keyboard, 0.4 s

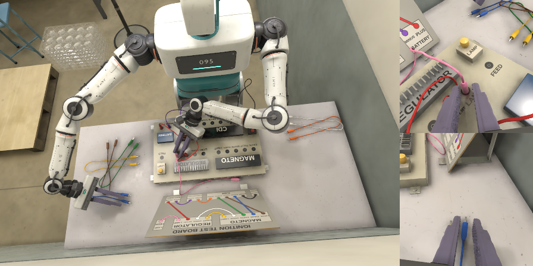R -432 969 76, 71 68 -18, -25 0 -97, 22. L -180 964 286, -43 71 -56, -79 0 61, 22. Base. Camera 1017, -8 93 36, 100 9 0

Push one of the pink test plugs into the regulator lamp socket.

L> d11 r54 w6 e1 l1
